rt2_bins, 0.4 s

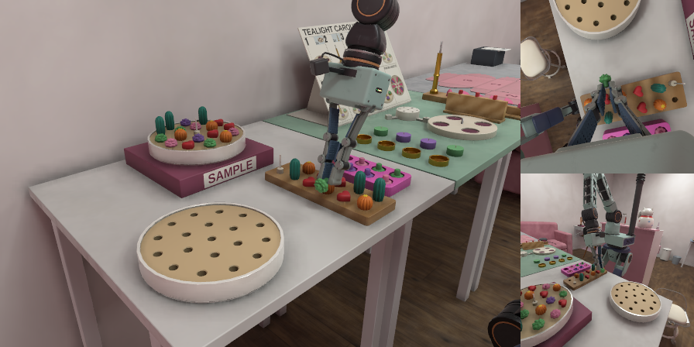R 419 220 76, -1 33 -94, 100 0 -1, 11. Camera 3 754 377, 68 -60 -41, -67 -74 -2

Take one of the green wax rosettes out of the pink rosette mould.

0 114 151 101 176 128 128 241
